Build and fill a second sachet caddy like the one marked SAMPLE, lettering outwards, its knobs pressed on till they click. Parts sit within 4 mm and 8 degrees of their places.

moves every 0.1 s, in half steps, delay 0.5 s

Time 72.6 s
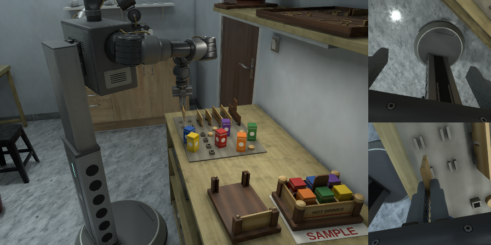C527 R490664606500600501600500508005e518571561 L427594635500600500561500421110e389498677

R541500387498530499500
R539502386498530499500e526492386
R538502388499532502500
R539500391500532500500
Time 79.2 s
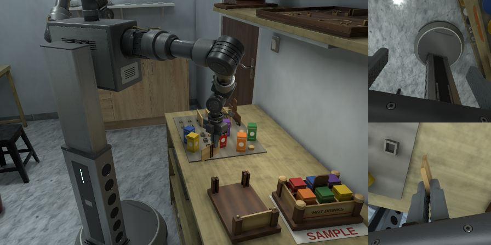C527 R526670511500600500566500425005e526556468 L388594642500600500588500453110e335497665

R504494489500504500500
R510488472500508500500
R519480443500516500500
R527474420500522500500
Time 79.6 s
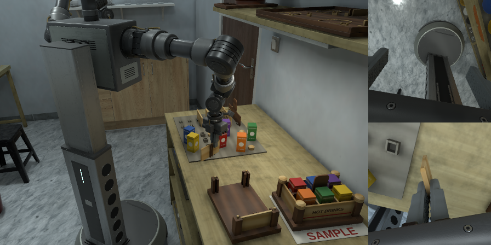C527 R525670512500600500566500425005e526556468 L388594642500600500588500453110e335498665

R534466402500528500500
R537462392500530500500e426466445
R538460388500530500500e429468453
R539462391498530499500e442472465
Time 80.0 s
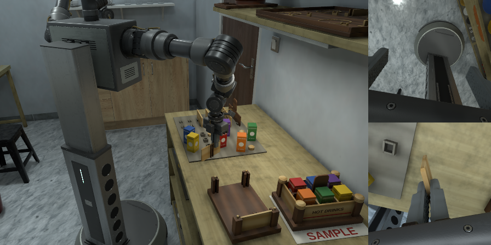C527 R526669510500600500564500423005e524555465 L388594643500600500588500453110e335497665

R538464395498530499500
R536470400498528499500
R530484419500522500500
R519502445500516500500
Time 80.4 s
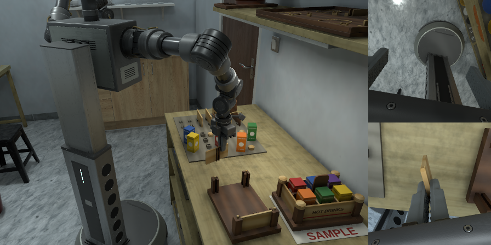C527 R532663492500600501550501414005e512548455 L388594642500600500588500453110e335497665

R510516472
R506520489
R503516499
hold
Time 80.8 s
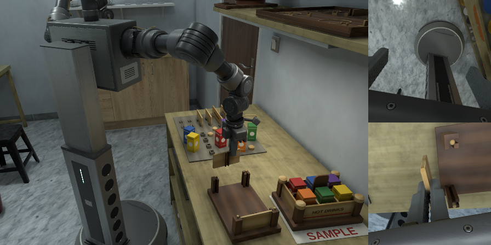C527 R540656472500600500532500405005e502543449 L388594642500600500588500453110e335498665

hold
R497498501500502500500
hold
R500500500
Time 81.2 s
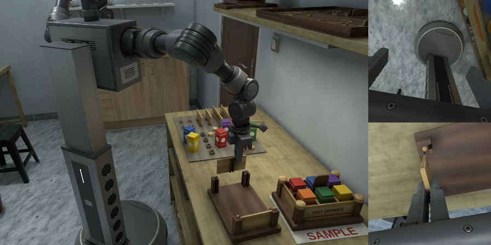C527 R543658464500600500526500403005e502544449 L388594642500600500588500453110e335497665

hold
R500504500
R500512500
R501518498
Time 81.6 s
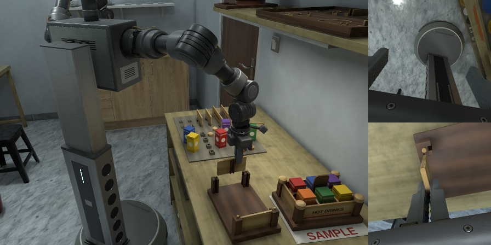C527 R543659464500600500525500403005e502545449 L388594642500600500588500453110e335497665

R501520498e503518499
R500520500
R500522500
R500524500
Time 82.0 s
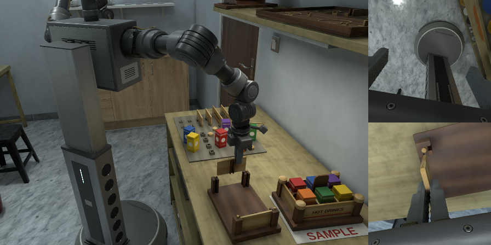C527 R543659464500600500525500403005e502545449 L388594642500600500588500453110e335497665

R500526500
R500530500
R502532501
R500538500
